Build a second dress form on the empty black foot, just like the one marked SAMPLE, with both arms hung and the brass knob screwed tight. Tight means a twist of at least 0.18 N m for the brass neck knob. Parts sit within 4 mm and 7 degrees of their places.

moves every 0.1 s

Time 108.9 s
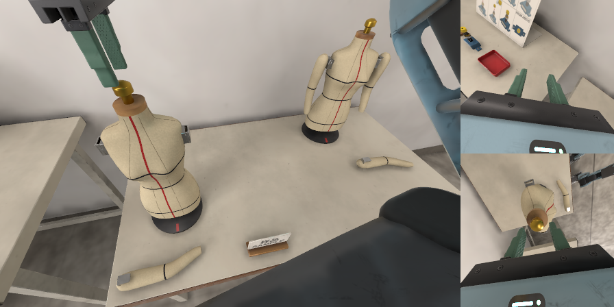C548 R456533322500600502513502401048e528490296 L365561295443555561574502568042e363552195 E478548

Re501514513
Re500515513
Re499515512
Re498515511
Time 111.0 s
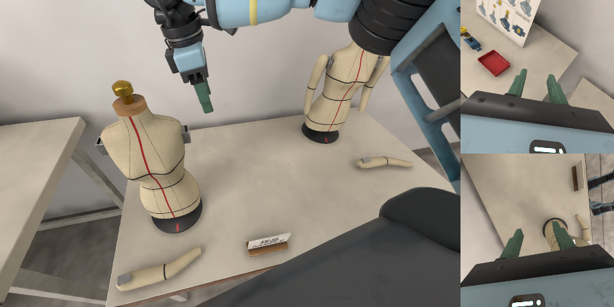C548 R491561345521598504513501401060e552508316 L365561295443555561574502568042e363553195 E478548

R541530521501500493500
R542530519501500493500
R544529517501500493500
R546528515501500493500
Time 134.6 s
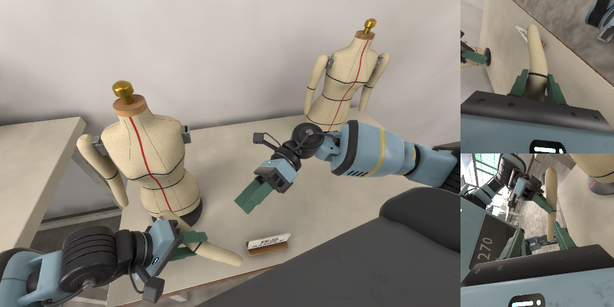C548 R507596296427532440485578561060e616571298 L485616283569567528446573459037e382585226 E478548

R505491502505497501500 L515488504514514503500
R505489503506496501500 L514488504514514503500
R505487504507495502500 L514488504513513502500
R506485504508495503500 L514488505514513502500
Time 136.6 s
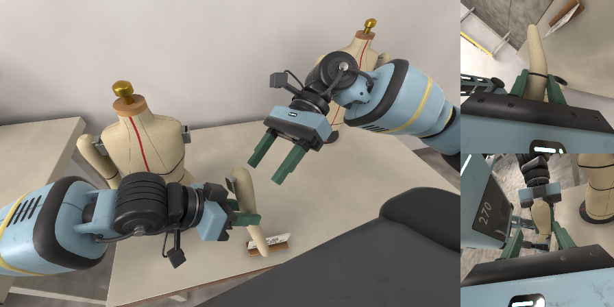C548 R516571301442554440450535579060e616559303 L515592290581556517456539581037e396569256 E478548

L502497501503502500500
hold
hold
hold
R496504500500499500500
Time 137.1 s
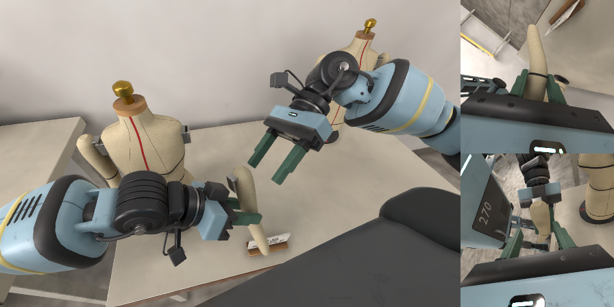C548 R516571301442554440450535579060e616559303 L515592291581556517457537582037e396569256 E478548

R491509498
R486514494
R484515490
R485514487
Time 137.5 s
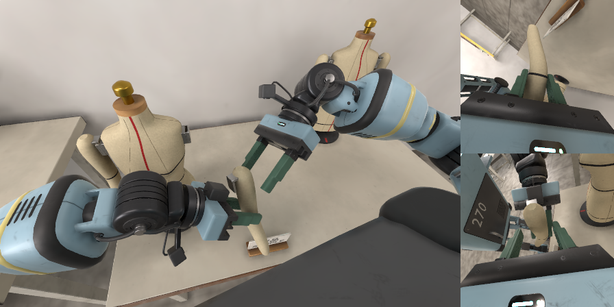C548 R511576298442554439449535579060e612562304 L515592291581556517457537582037e396569256 E478548

R488512488
R492508491
R495505494
hold
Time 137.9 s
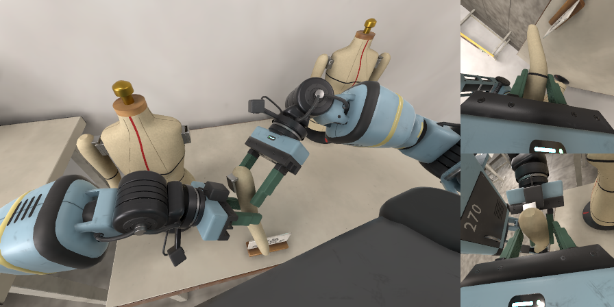C548 R507579294442554439449535579060e610565305 L515592291581556517457537582037e396569256 E478548

hold
R500500500
R500500500500500500460
R500500500500500500460
R500500500500500500460
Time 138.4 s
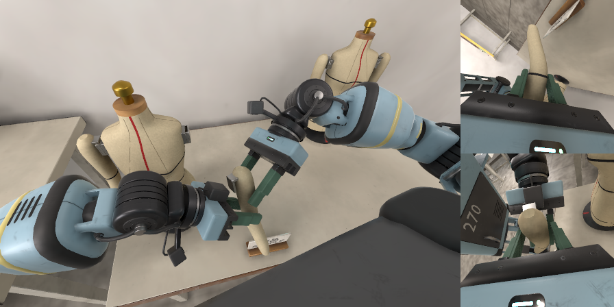C548 R507580294442554439449535579045e610565305 L515592291581556517457537582037e396569256 E478548

R500500500500500500460
R500500500500500500490
R500500500500500500490
R500500500500500500490
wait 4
L500500500500500500519
hold
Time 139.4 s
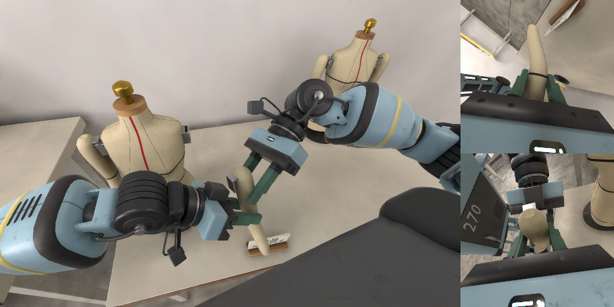C548 R507580294442554439450535579041e610565305 L515592291581556517457537582039e396569256 E478548

hold
hold
R504502502 L498498499
R511504506 L494495498
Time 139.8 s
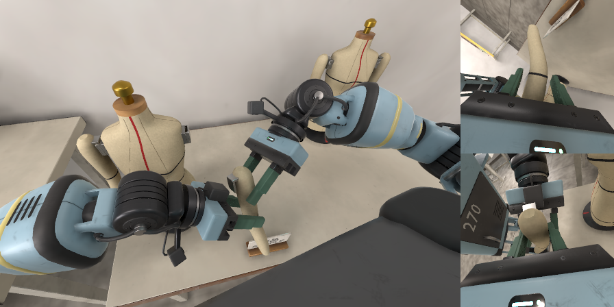C548 R507580294442555439449535579041e611565305 L515592291581556517457537582056e396569256 E478548

R512498515502503501500 L487491496
R506485525506506502500 L481487494
R497478532508509503500 L480487494
R489478534510511503500 L484489496
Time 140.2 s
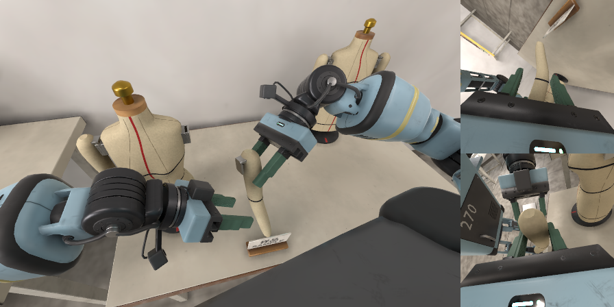C548 R510575304437557448455528585041e614562304 L508587289581556517457537582056e390565252 E478548

R481482533511512504500 L491494497
R474486531511512504500 L496497499
R468490531511512504500e483496513
R463490532511512504500e478496515
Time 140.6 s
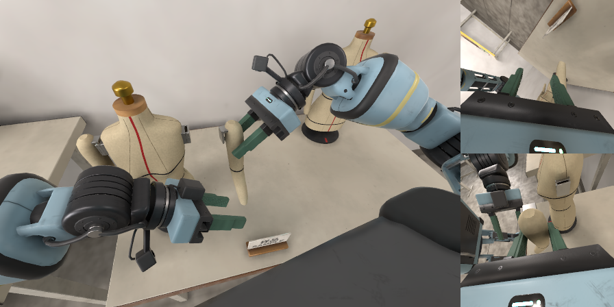C548 R500569318426560469470511595041e608560308 L505585288581556517457537582056e388564250 E478548

R463492530509511504500e475498515
R467496522506508503500
R474501513504505501500
R481505504
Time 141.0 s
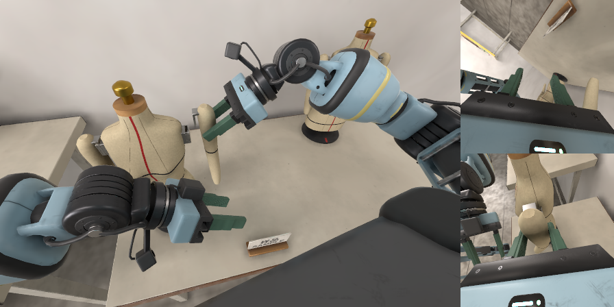C548 R486567328421560485481501598041e598559314 L505585288581556517457537582056e388564250 E478548

R489506499
hold
hold
hold
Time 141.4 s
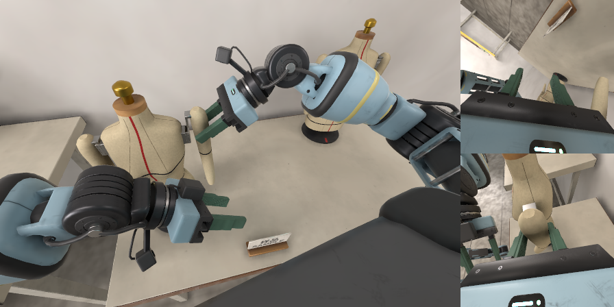C548 R483569328421560485482500598041e596560315 L505585288581556517457537582056e388564250 E478548

R499501500500500501500
R497503499500501501500
R496504499501502501500
R497503499
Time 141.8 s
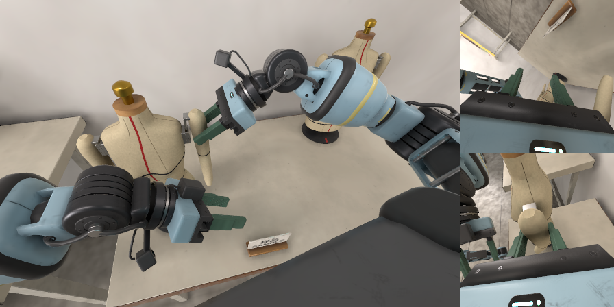C548 R482570328421559487483499599041e596561314 L505585288581556517457537582056e388564250 E478548

R499503500
R500503500
R500503500
R501502500
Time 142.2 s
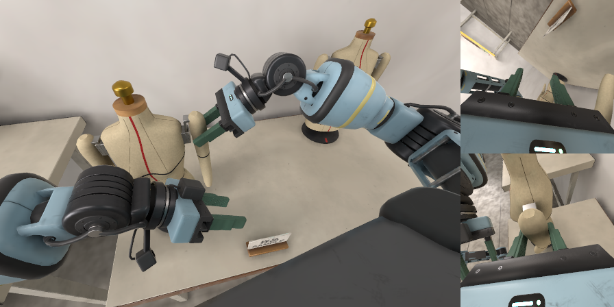C548 R482571327420559487483499599041e596562314 L505585288581556517457537582056e388564250 E478548

R501503500
R500504500
R500505500
R500505500
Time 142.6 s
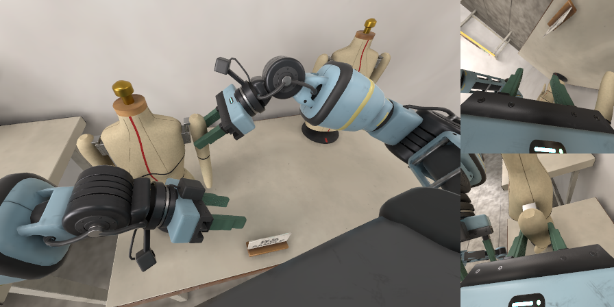C548 R482573327420559487483499599041e597562314 L505585288581556517457537582056e388564250 E478548

R500506500
R500506500
R500506500
R500505500
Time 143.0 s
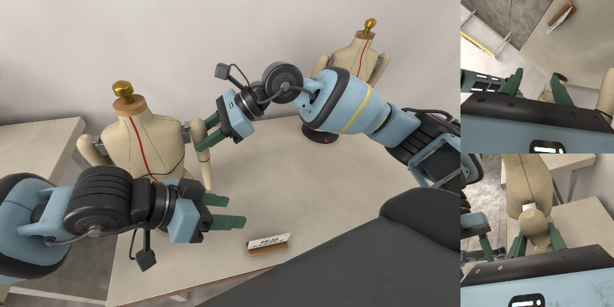C548 R482576327420559487483499599041e597563314 L505585288581556517457537582056e388564250 E478548

R500505500
R500505500
R500504500
hold
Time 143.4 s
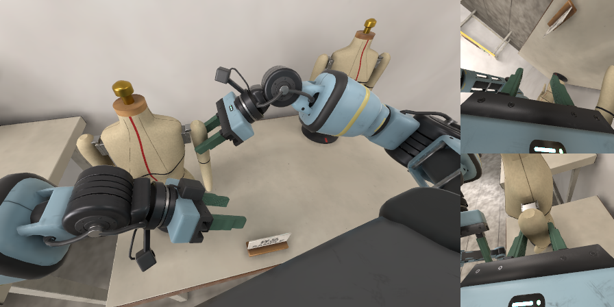C548 R482577327420559487483499599041e597564313 L505585288581556517457537582056e388564250 E478548

hold
R500501500500500499513
hold
R499500500500500500500
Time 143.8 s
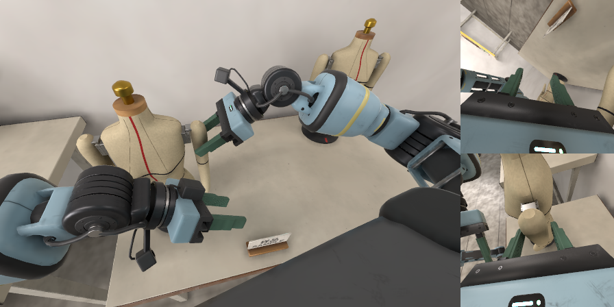C548 R482577327421559487483499599054e597564313 L505585288581556517457537582056e388564250 E478548

R500500500
R504499501 L503501497
R510498502 L509501491e504499504
R518496502 L516502483
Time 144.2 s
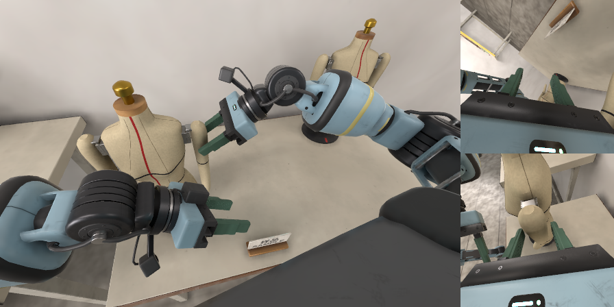C548 R485577328420559487483499599054e599564313 L508586285581556517457537582056e389564251 E478548

R526495502 L521503478
R534500496 L522504476
R540509486 L520503478
R543516479 L517503482
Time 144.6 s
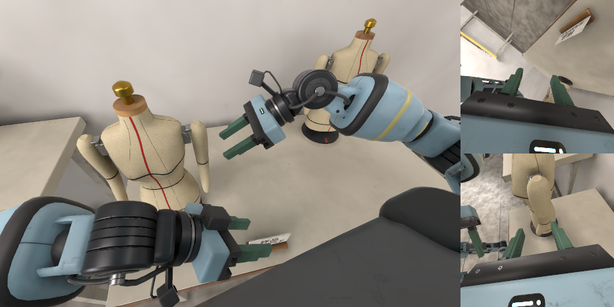C548 R500579324420559487484499599054e611562305 L516587276581556517457538582056e394568254 E478548

R543519476 L513502487
R538519476 L508501492
R531517479
R524513484
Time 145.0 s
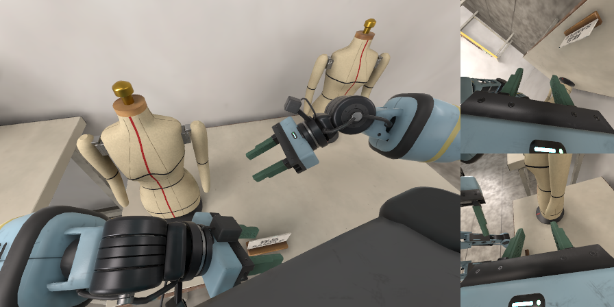C548 R515586315420559488484499599054e628557291 L519587273581556517457537582056e397571256 E478548

R518510489
R511506494
hold
hold
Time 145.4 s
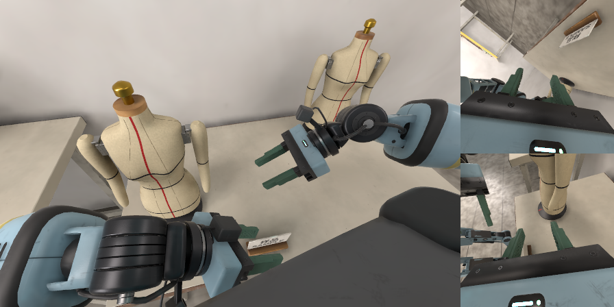C548 R519588312420559487484499599054e632553286 L519587273581556517457538582056e397571256 E478548

hold
R493496505
R485491512499499501500
R476486518e479513524
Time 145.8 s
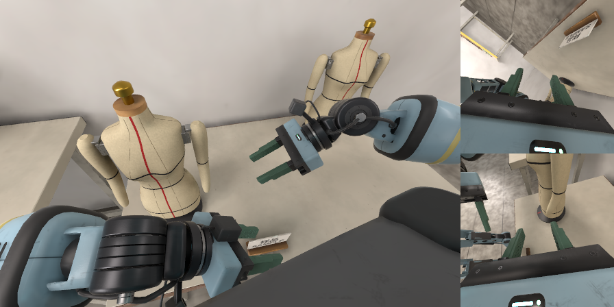C548 R515586316420558486483500598054e629556289 L519587273581556517457537582056e397571256 E478548

R471483523499499501500
R468480526499498501500
R467480526499498502500
R469482522
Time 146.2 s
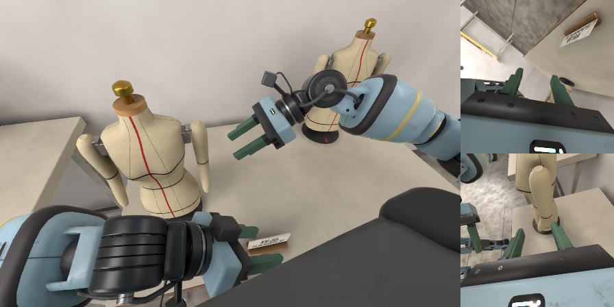C548 R503578325419557483480501598054e616562302 L519587273581556517457538582056e397571256 E478548

R473487517499499501500
R479493508 L500500499
R484499501
R491501499
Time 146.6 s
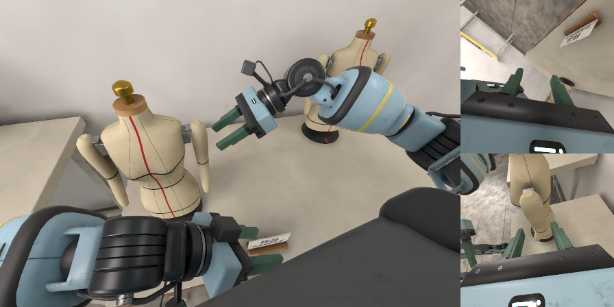C548 R493575329419556482479502598054e606563309 L519587273581556517457538582056e397571256 E478548

hold
hold
hold
R493502498501501501500
R485504496
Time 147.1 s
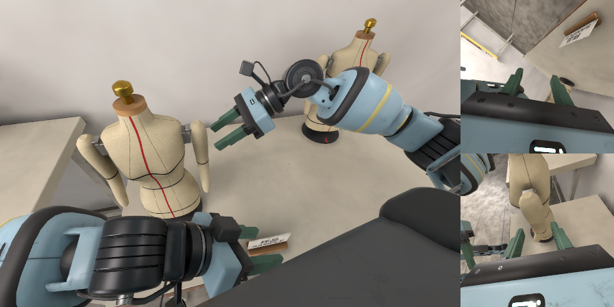C548 R492575330419556482480501598054e605564309 L519587272581556517457538582056e397571256 E478548

R479504494
R478504495500501500500
R483503496
R489502498
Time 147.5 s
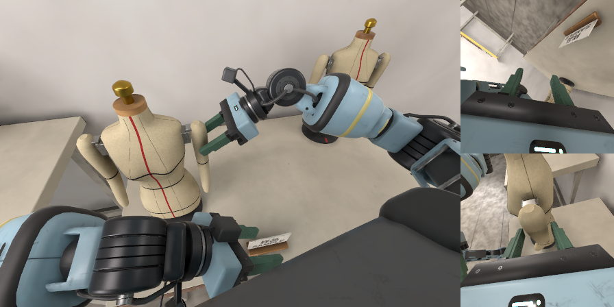C548 R483577327418555484481501598054e599566312 L519587273581556517457538582056e397571256 E478548

R495501499
hold
hold
R500500500500500500460
R500500500500500500460
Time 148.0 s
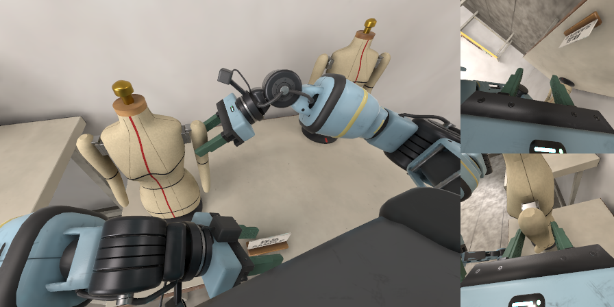C548 R482577327418555484481501598054e597566313 L519587273581556517457538582056e397571256 E478548

R500500500500500500460
R500500500500500500460
hold
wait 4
R501499500501501498500
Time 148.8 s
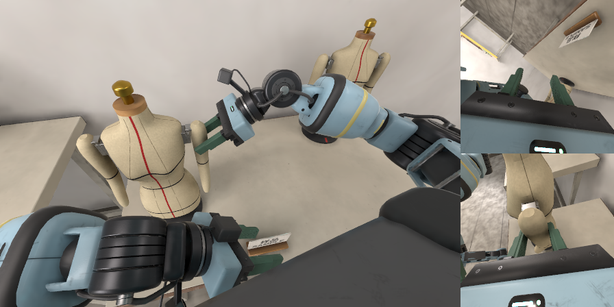C548 R482577327418555484481501598041e597566313 L519587273581556517457538582056e397571256 E478548

R501498500501502497500
R501498501501501497500
hold
R500501500500500499500
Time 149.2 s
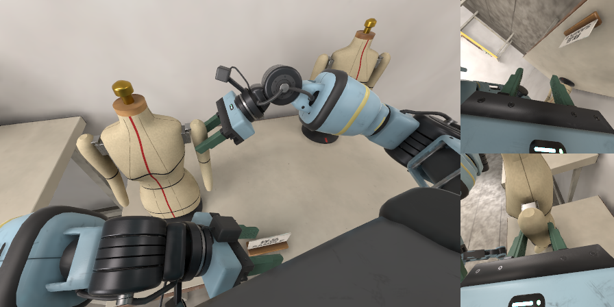C548 R482577327420559486482500598041e597564313 L519587273581556517457538582056e397571256 E478548

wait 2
R499501500
hold
R500501500
hold
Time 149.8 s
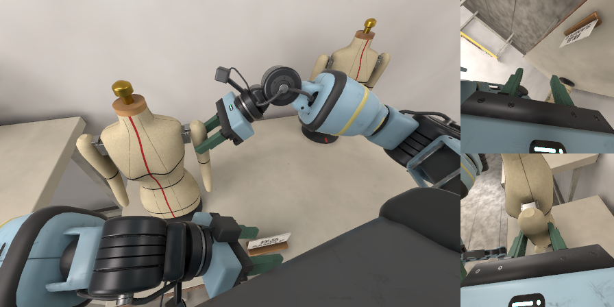C548 R482577327420559486482500598041e597564313 L519587273581556517457538582056e397571256 E478548

hold
hold
hold
R499501500
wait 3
R500500500
hold
hold
R499500500500500500513
hold
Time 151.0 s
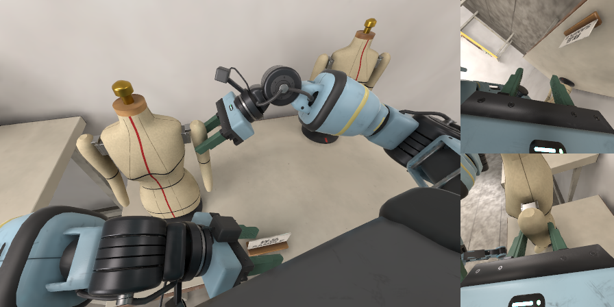C548 R482577327420559486482500598048e597564313 L519587273581556517457538582056e397571256 E478548

hold
R500500500
R504499501 L498499502498499500497
R509498502e509494498 L495497504495497499500
